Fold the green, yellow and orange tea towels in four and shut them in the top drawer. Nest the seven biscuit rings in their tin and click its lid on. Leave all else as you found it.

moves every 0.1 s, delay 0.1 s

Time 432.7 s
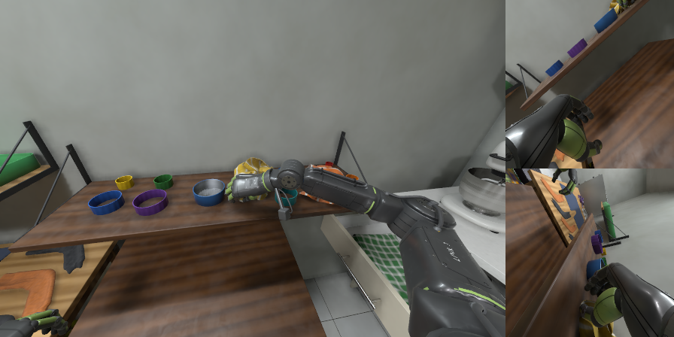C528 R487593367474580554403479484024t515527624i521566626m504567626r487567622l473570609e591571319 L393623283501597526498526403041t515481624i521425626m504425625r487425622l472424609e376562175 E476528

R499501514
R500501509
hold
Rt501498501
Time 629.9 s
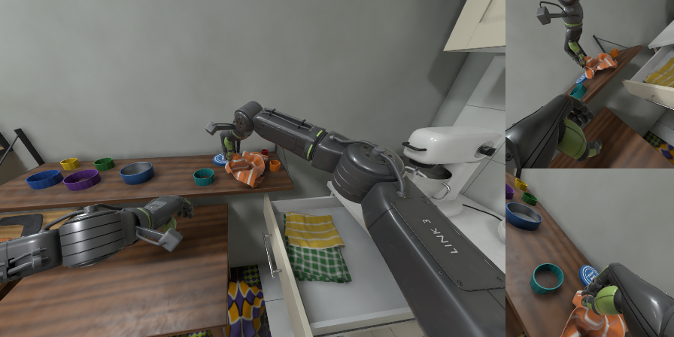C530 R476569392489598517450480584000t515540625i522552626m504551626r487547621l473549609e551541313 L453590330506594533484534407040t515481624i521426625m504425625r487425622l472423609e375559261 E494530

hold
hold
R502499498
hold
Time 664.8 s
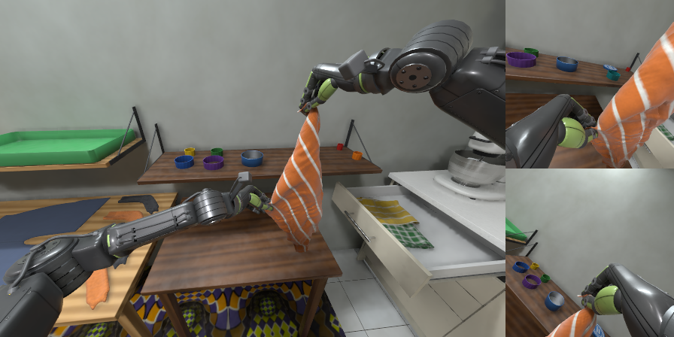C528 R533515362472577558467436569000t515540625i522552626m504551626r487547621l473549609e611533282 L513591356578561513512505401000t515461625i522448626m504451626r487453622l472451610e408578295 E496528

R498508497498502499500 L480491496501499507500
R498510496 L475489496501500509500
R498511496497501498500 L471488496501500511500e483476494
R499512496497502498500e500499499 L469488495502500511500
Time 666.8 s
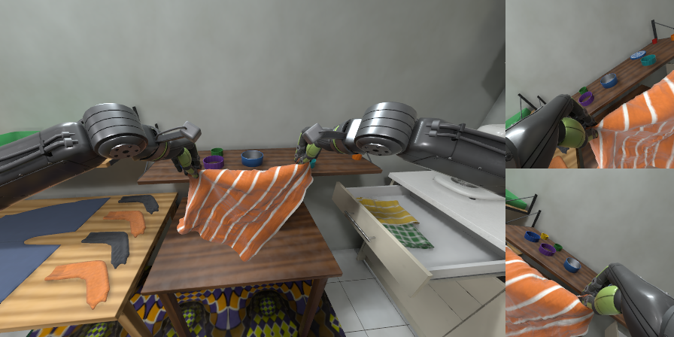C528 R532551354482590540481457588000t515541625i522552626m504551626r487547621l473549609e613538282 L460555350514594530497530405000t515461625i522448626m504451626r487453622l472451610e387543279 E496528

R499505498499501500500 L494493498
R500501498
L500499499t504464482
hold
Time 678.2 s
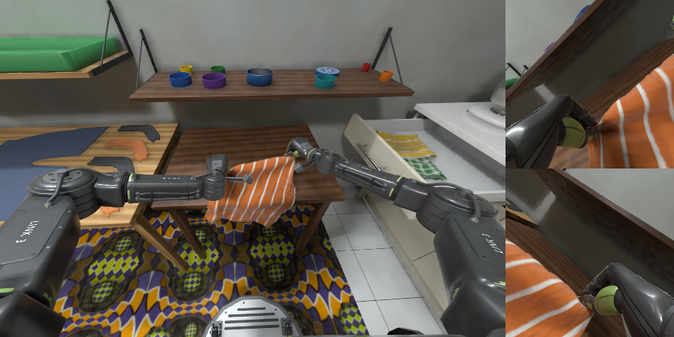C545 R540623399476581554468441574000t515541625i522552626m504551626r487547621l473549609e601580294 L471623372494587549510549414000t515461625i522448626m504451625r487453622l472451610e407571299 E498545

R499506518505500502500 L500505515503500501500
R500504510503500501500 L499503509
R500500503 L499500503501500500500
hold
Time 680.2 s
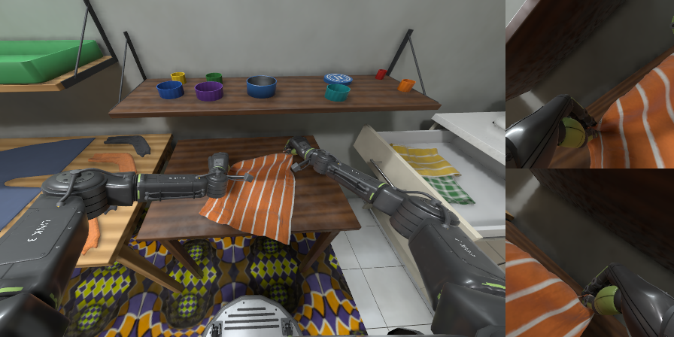C545 R540626405474577559469436570000t515541625i522552626m504551626r487547621l473549609e594588293 L471626377494585552510553415000t515461625i522448626m504451625r487453622l472451610e410572298 E498545

hold
hold
hold
hold
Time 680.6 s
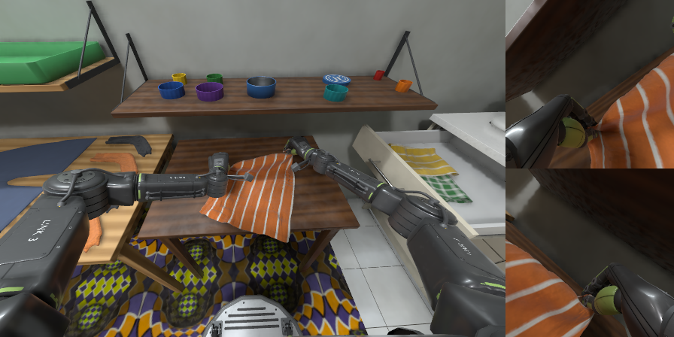C545 R540626407474577559469436570000t515541625i522552626m504551626r487547621l473549609e593588295 L471626378494585552510553416000t515461625i522448626m504451625r487453622l472451610e410572300 E498545

hold
R500498498
hold
B502500500
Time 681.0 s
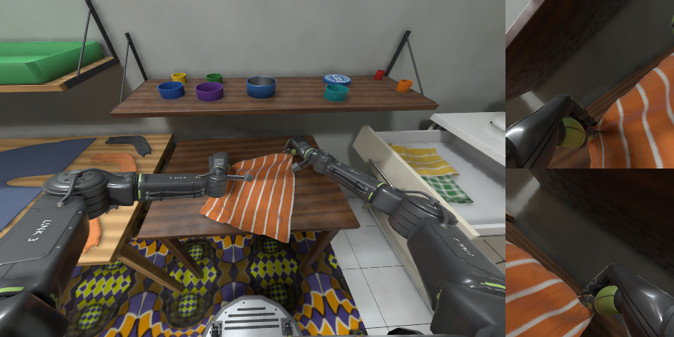C545 R540626406474576559469436570000t515541625i522552626m504551626r487547621l473549609e593588295 L471626378494585552510553416000t515461625i522448626m504451625r487453622l472451610e410572300 E498545

R499498499 B510500500
B523500500
B533500500
B535500500
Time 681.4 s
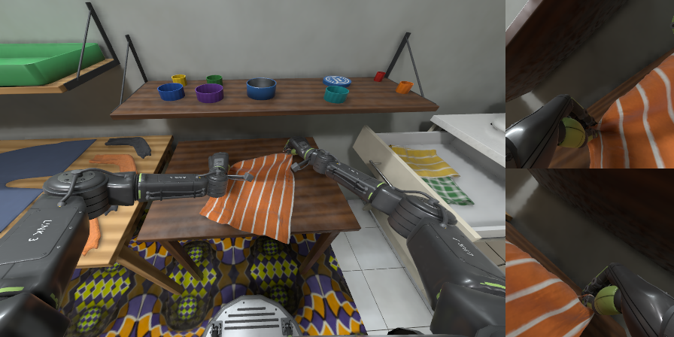C545 R540625408474576559469435570000t515541625i522552626m504551626r487547621l473549609e593588297 L471625379494585553510553416000t515461625i522448626m504451625r487453622l472451610e410573302 E498545

B528499500
B514499500
hold
hold
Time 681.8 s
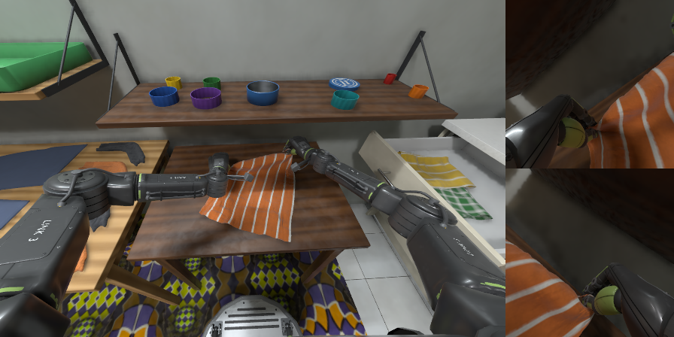C546 R540627405474577558469436570000t515541625i522552626m504551626r487547621l473549609e594588292 L471627377494585552510552415000t515461625i522448626m504451625r487453622l472451610e410572297 E498545

hold
hold
hold
hold
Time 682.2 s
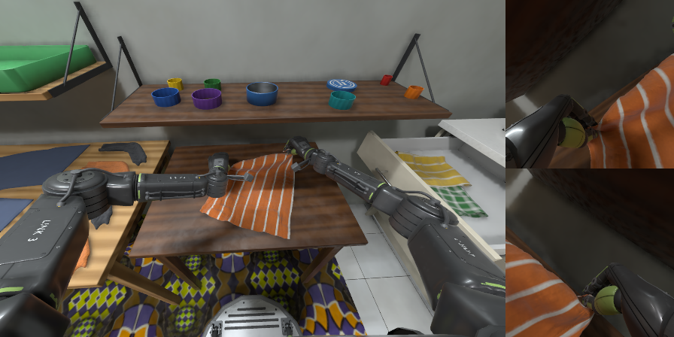C545 R540626407474576559469435570000t515541625i522552626m504551626r487547621l473549609e593588296 L471626379494585553510553416000t515461625i522448626m504451625r487453622l472451610e410572301 E498545

hold
hold
hold
hold
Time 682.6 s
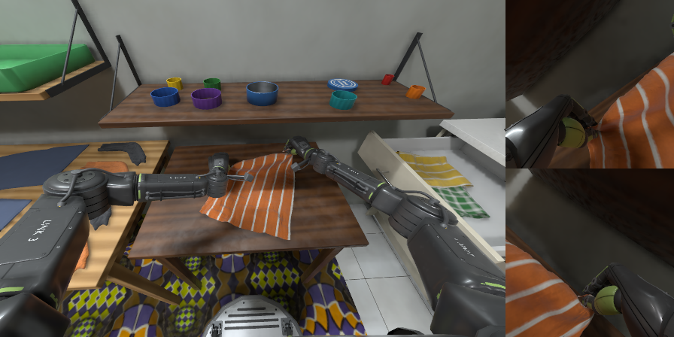C545 R540626406474576559469436570000t515541625i522552626m504551626r487547621l473549609e593588295 L471626378494585552510553416000t515461625i522448626m504451625r487453622l472451610e410572300 E498545

hold
R496505503 L500506497
R492511506 L500512495
R490514507 L500515494
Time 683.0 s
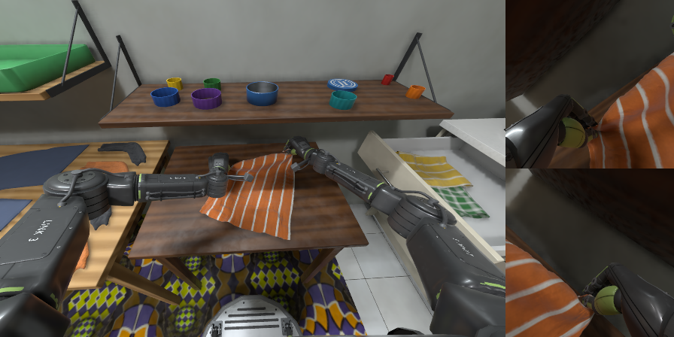C545 R539627407474577559469436570000t515541625i522552626m504551626r487547621l473549609e592589295 L471627378494585552510553416000t515461625i522448626m504451625r487453622l472451610e410573300 E498545

R491514507 L500514494
R491514507 L500514494
R492514506500501500500 L500513494
R495508503 L500508496
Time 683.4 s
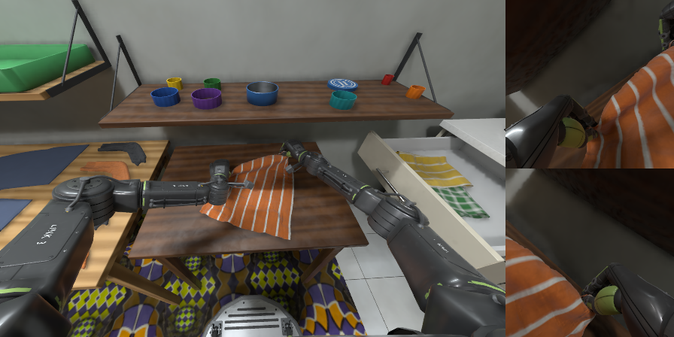C545 R536634411474577559469436570000t515541625i522552626m504551626r487547621l473549609e583594297 L471634376494585552510553416000t515461625i522448626m504451625r487453622l472451610e411577299 E498545

hold
L500499499
hold
hold
R500499499t504533484i497481491m501491495r500502500l499501500 Lt504467484i497520491m500507496r500498500l500499500
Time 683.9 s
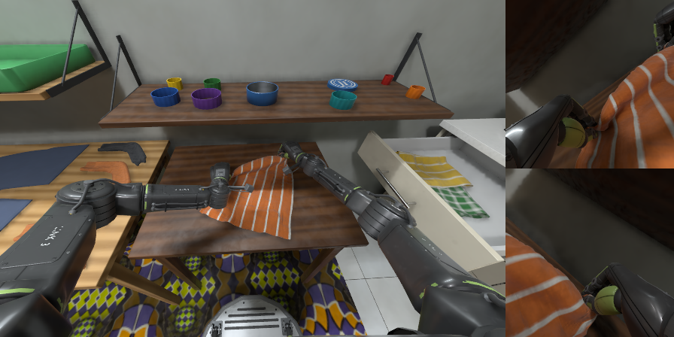C545 R534636412474577559470436570000t515541625i522552626m504551626r487547621l473549609e579595298 L471636375494585552510553416000t515461625i522448626m504451625r487453622l472451610e412579299 E498545

Rt502514493i499498498m500503498r499512502l498508501 Lt502485493i499505497m500495499r500493500l498490502
Rt500487499i499517500m499521501r499521502l498525502 Lt501511499i499484500m500476502r498476501l498477501
Rt500474500i500526499m499523501r500529500l500527501 Lt500525500i499476500m501474501r499474500l501471499
Rt500469500i499526499m500518499r501521499 Lt500530500i499477499m500481499r501477499
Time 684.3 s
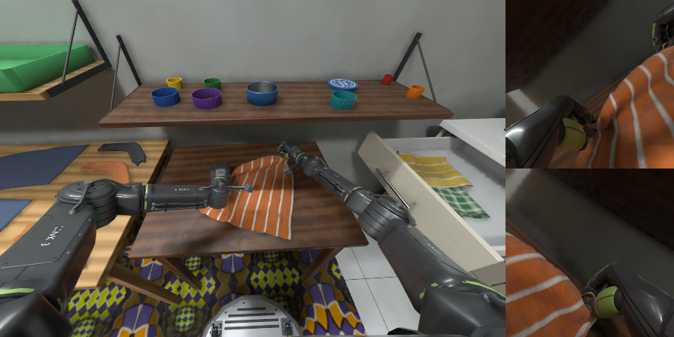C545 R534636412474577559470436571010t515537624i522561626m504564626r486563623l470566611e579596298 L471636375494585552510553416010t515463624i521440626m504436627r486438623l470435611e412579299 E498545

Rt500482500i499514499m500511499r501510498l502507499 Lt500517500i500485499m500489498
Rt500494500i499503500r501504499l501506498 Li500494499m500495499l501496499
Ri500499500 Li500498500r500498500
Lt500499500l500499500
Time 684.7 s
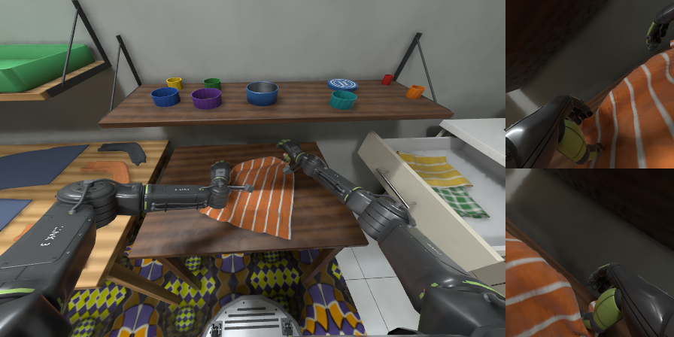C545 R534636412474577559470436570051t515514625i521580625m504579625r488579621l472580610e579596298 L471636375494585552510553416051t515486624i521421625m504421625r488421622l472419609e412579299 E498545

Rl500501500
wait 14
R501489501 L497490500500501500500e496491501
R502480502499501499500 L495481501499502500500e491484501
R504476503499502499500 L494476501499502500500e488483499
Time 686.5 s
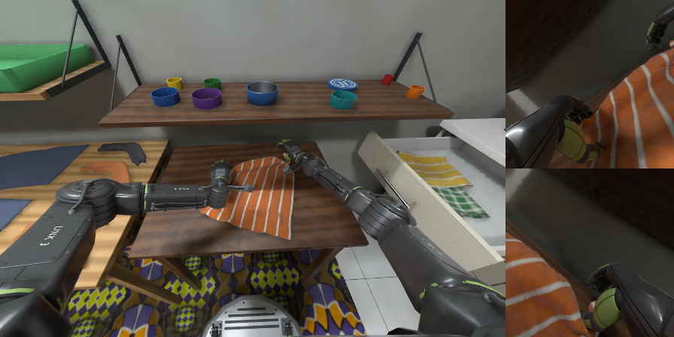C545 R534636412474577559470436571050t515514625i521579625m504579625r488580621l472582609e580595298 L471636375494585552510553415050t515486624i521420625m504421625r487420622l472418609e411578299 E498545

R504477502499502499500 L494477501499502499500e490485499
R504477503499501499500 L494477502499502499500
R503479503499501499500 L495479501
R502486501499501500500 L496486500499501500500
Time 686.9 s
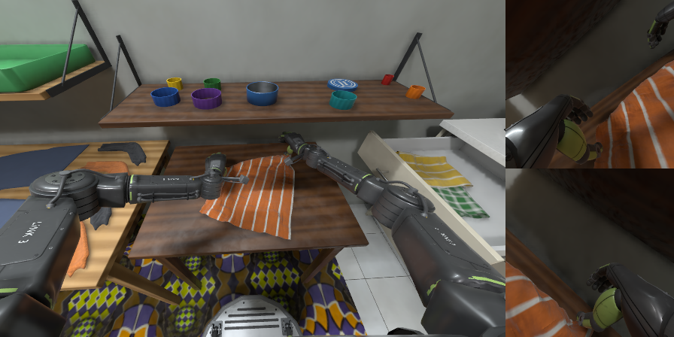C545 R536625414477578558470437572050t515514625i521579625m504579625r488580621l472582609e585585301 L469625376496586551507551414050t515486624i521421625m504421625r487420622l472418609e406571298 E498545

hold
hold
hold
R500497498 L498498499499501500500
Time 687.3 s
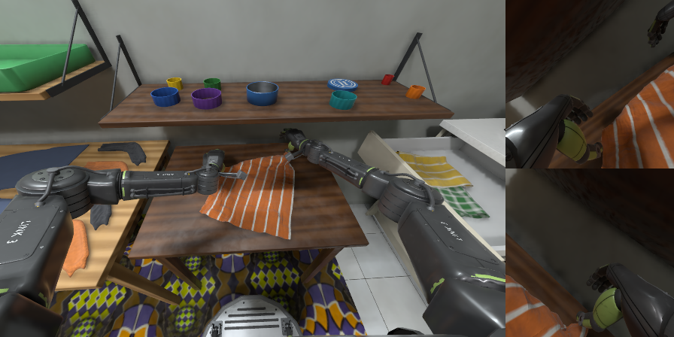C545 R537622414477579558471438573050t515514625i521579625m504579625r488580621l472582609e587581302 L468622376497586550506550414050t515486624i521421625m504421625r487420622l472418609e405568298 E498545

R499495497499501500500 L496497498498503500500
R499492495 L494496496497506500500
R499490494499501499500 L493496495496508500500
R499490493499501499500 L492495495495509500500
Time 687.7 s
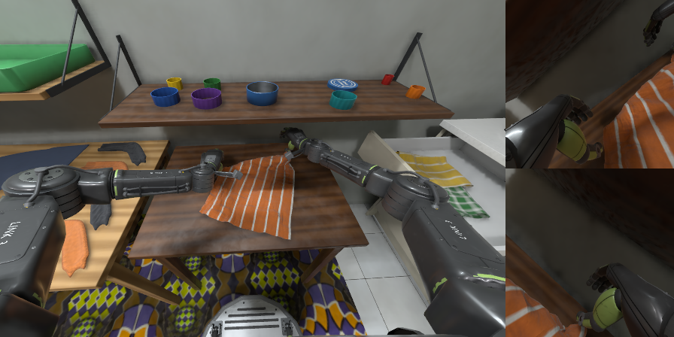C545 R537620413478579557472439574050t515514625i521579625m504579625r488580621l472582609e588579302 L466622375499588547500547412050t515486624i521421625m504421625r487420622l472418609e402567296 E498545

R498489493499501499500 L492495495495509500500
R499490493499501500500 L492496495495508500500
R499490494499501500500 L493496496496508500500
R500493495499501500500 L494497497497507500500
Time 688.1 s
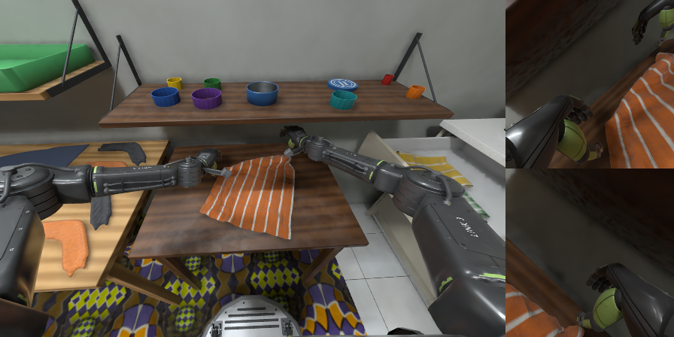C545 R536616410480580556473440575050t515514625i521579625m504579625r488580621l472582609e591574302 L463620373504592540489540409050t515486624i521421625m504421625r487420622l472418609e396562293 E498545

R499494496499501500500 L496497497498505500500
L498498498498502500500
hold
L500499499500500500500
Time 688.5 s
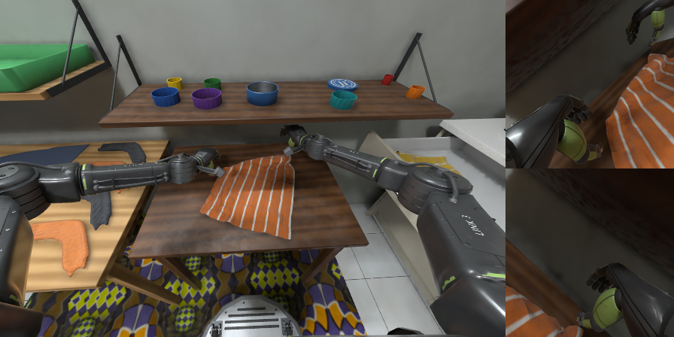C545 R536615409480581555473441576050t515514625i521579625m504579625r488580621l472582609e593572302 L462620373507593537483537409050t515486624i521421625m504421625r487420622l472418609e393560291 E498545

hold
hold
B499500500
B491500500
B476500500
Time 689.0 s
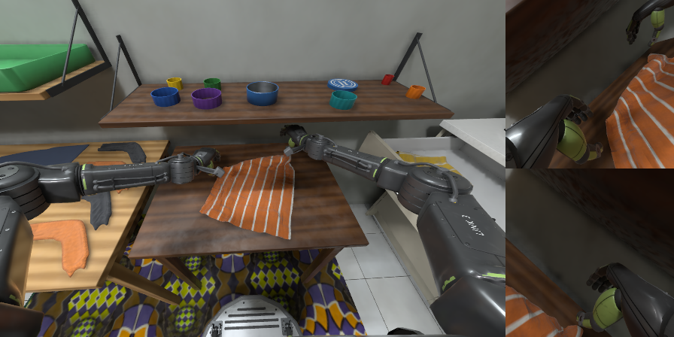C545 R536615409480581555473441576050t515514625i521579625m504579625r488580621l472582609e593572302 L461620373507593537483537409050t515486624i521421625m504421625r487420622l472418609e393560291 E498545

B461500500
B451501500
L500495495 B448501500
B454501499
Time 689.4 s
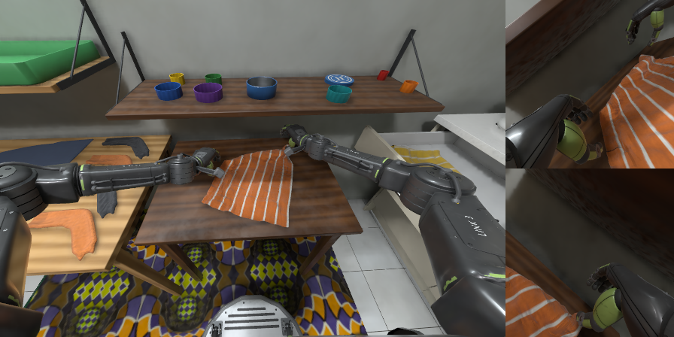C545 R536615408480581555473441576050t515514625i521579625m504579625r488580621l472582609e594571300 L462620371507593537483538409050t515486624i521421625m504421625r487420622l472418609e393559289 E498545

B467500499
B484500500
hold
hold
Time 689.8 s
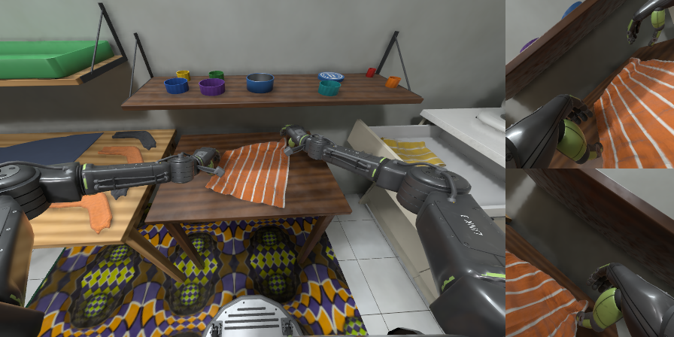C545 R536614411480581556473441576050t515514625i521579625m504579625r488580621l472582609e592572305 L461619374507592537483538409050t515486624i521421625m504421625r487420622l472418609e393560294 E498545

hold
hold
hold
hold
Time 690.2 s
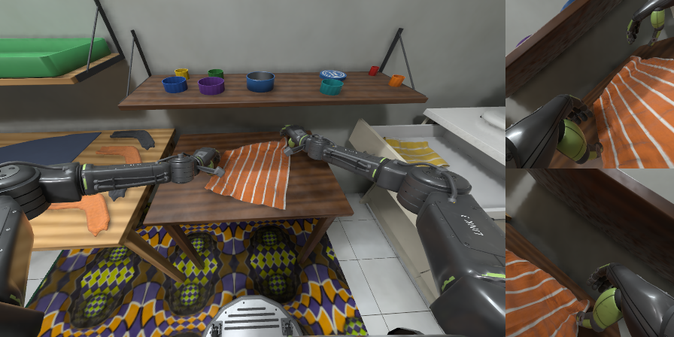C545 R536615409480581555473442577050t515514625i521579625m504579625r488580621l472582609e593572301 L461620372507593537483537409050t515486624i521421625m504421625r487420622l472418609e393560290 E498545

hold
hold
hold
R499500491498501500500t500502500i500498500m500498500r500498500l500498500 L499499498499502500500t500498500i500502500m500502500r500502500l500502500
